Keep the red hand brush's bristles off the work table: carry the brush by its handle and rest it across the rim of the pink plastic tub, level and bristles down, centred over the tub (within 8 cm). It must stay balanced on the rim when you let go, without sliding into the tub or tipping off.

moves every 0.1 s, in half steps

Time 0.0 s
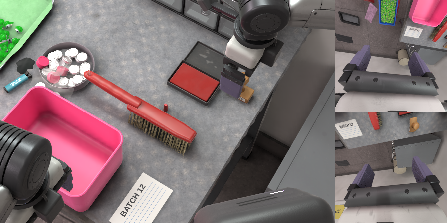C562 R541707381500600500553500585094e622674376 L462688308500600500553500585094e438653231

R500500500500500500460
R486510505
R464524512
R442540519
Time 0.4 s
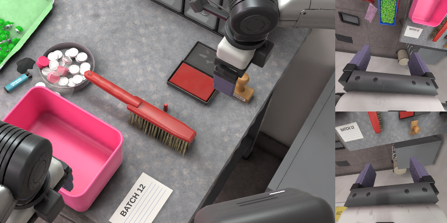C562 R536711383500600500553500585080e619672378 L462688308500600500553500585094e438653231

R426550525
R417556527
R415558527
R413558528
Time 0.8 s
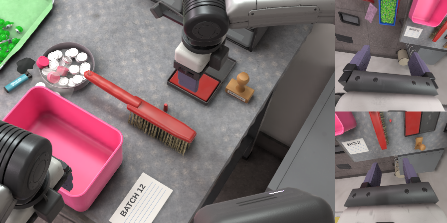C562 R519723388501600500553500585054e602666382 L462688308500600500553500585094e438653231

R413560528
R413560528
R415558529
R415556527
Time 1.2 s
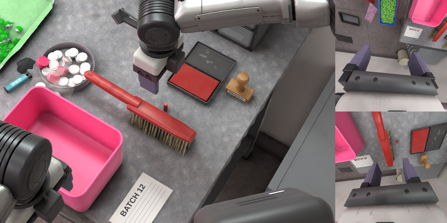C562 R501735394501600500553500585054e581666385 L462688308500600500553500585094e438653231

R417556527
R426550523
R439542520
R455530516
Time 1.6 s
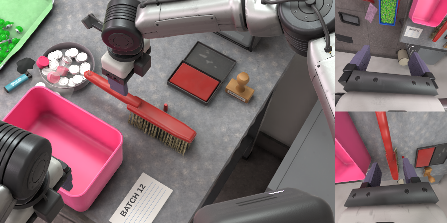C562 R486745399500600500553500585054e563671383 L461688308500600500553500585094e438653231

R470520511
R482510506
R489508503
hold
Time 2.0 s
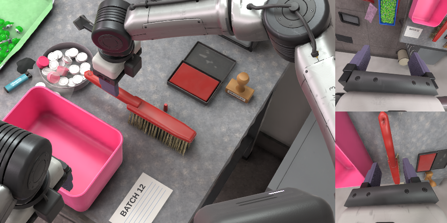C562 R483748400500600500553500585054e558674382 L462688308500600500553500585094e438653231

hold
hold
R490516506e481502495
R481534512
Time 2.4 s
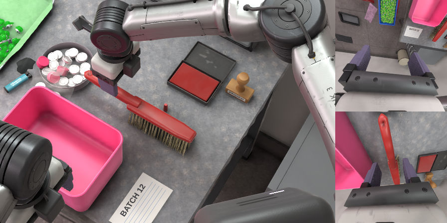C562 R481750401500600500553500585054e556674382 L462688308500600500553500585094e438653231

R476548513
R483556512
R490554508
R493546502
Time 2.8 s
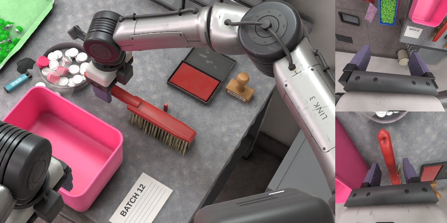C562 R478761403500600500553500585054e549681379 L462688308500600500553500585094e438653231

R498536501
R500528502
R500516500
hold
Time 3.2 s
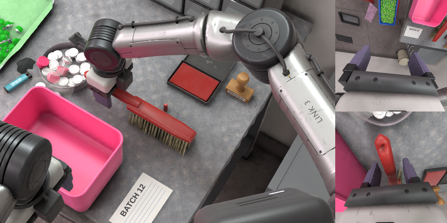C562 R478766403500600500553500585054e548685379 L462688308500600500553500585094e438653231

hold
R500498500500500500460
R500498500500500500460
R500500500500500500460
R500500500500500500460
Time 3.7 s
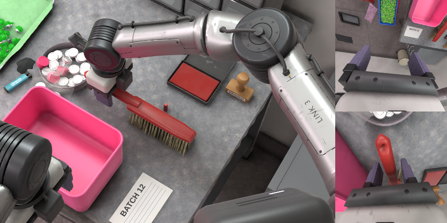C562 R478766403500600500553500585042e548685379 L462688308500600500553500585094e438653231

R500500500500500500460
R500500500500500500467
hold
hold
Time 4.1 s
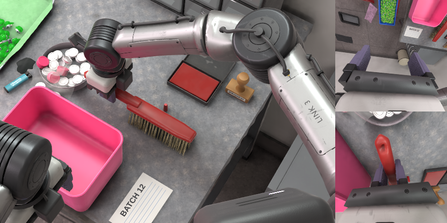C562 R478766403500600500553500585022e548685379 L462688308500600500553500585094e438653231

hold
hold
R500476500
R500450500e507466506
R500420502
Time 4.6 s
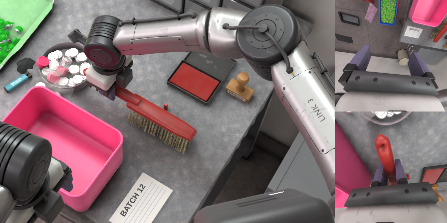C562 R478761403499600500553500585022e549682379 L462688308500600500553500585094e438653231

R500406502
R498404501
R494412499
R489426495e497464497
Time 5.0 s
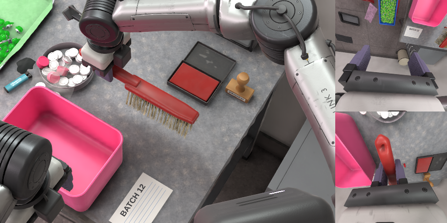C562 R477742403499600500553500585022e553673380 L462688308500600500553500585094e438653231

R485442494e493470494
R487460495e487478495
R490476498e489488495
R492486498
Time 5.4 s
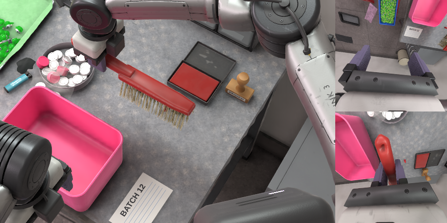C562 R475733402499600500553500585022e551668379 L462688308500600500553500585094e438653231

R496492499499500498500
R498494500
hold
hold
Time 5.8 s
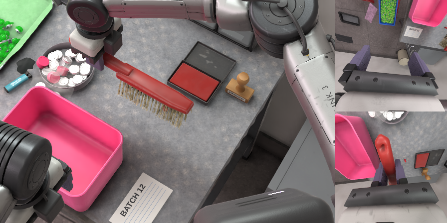C562 R474732402500600500553500585022e550667379 L462688308500600500553500585094e438653231

R489498495499516498500
R477498492499530498500
R469498490500536498500
R471498491500534498500
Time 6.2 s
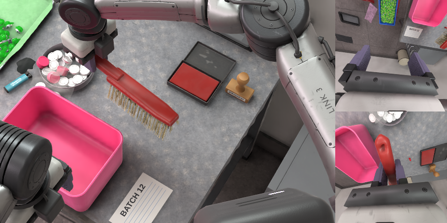C562 R470732401500600500567500574022e546668378 L462688308500600500553500585094e438653231

R473500491500534500500
R473502491500536500500
R473502491498536500500
R473504491498534500500
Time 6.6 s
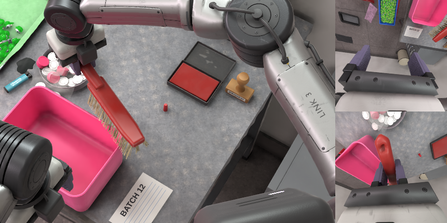C562 R464732399500600500584500554022e540669375 L462688308500600500553500585094e438653231

R477512492498534500500e475502486
R481518493500534498500
R487518495500524498500
R494518499498512500500
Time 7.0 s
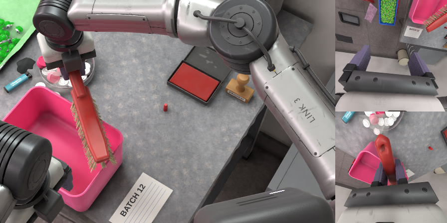C562 R460736398501600501594499533022e535670373 L462688308500600500553500585094e438653231

R500514500
R502510500
hold
hold
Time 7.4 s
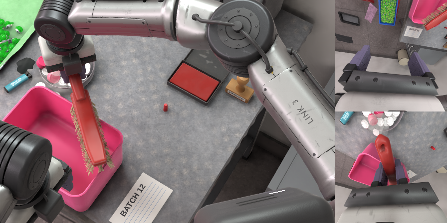C562 R460738398500600500595500532022e535672373 L462688308500600500553500585094e438653231

hold
R500500500500502500524
hold
hold
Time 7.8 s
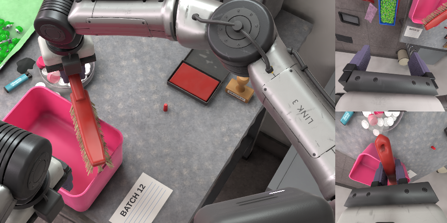C562 R460738398500600500595500531022e535672373 L462688308500600500553500585094e438653231

hold
hold
hold
hold
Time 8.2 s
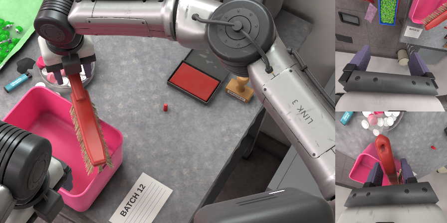C562 R460738398500600500595500531046e535672373 L462688308500600500553500585094e438653231

hold
R500490500
R500470500
R500448500
R500434500
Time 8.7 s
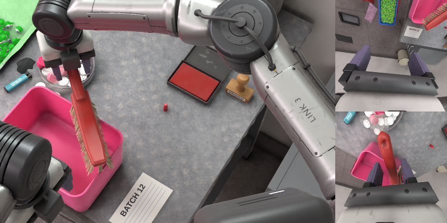C562 R460732397500600500595500531046e536669373 L462688308500600500553500585094e438653231

R500430500
R500436500e503462495
R500446500
R500458500
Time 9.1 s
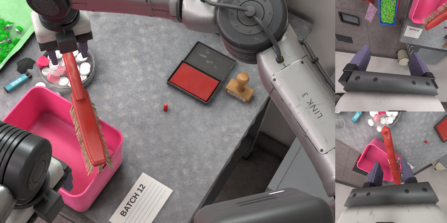C562 R460719397500600500595500531046e537662372 L462688308500600500553500585094e438653231

R500474500
hold
hold
hold
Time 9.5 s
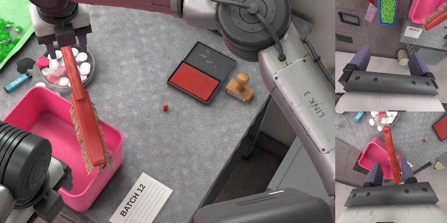C562 R460715398500600500595500531046e537660372 L462688308500600500553500585094e438653231

hold
hold
hold
hold
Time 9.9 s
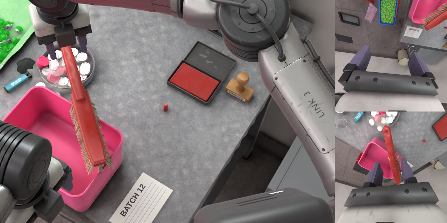C562 R460716397500600500595500531046e537660372 L462688308500600500553500585094e438653231

hold
hold
hold
hold
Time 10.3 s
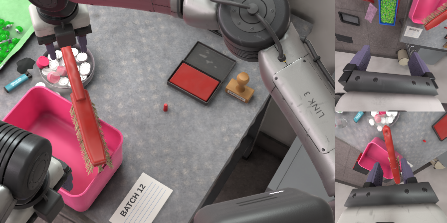C562 R460716397500600500595500531046e537660372 L462688308500600500553500585094e438653231

done
